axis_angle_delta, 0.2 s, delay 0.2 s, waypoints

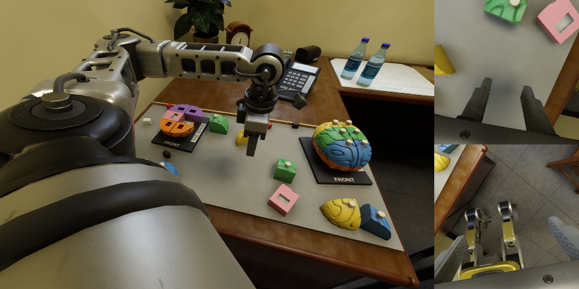R 299 -164 1103, 0 0 -100, 0 -100 0, 110. L 362 292 887, 0 0 -100, -75 -66 0, 41. Base. Head 54 45. Camera 88 66 1231, 41 58 -71, 81 -58 0

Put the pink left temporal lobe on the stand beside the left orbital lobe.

right position: 0.0 0.1 0.0; rotation: 0.98 0.19 -0.01 0.1
left position: 2.4 -10.4 -2.0; rotation: 0.00 -0.01 -1.00 25.3
base: -0.1 0.0 0.0
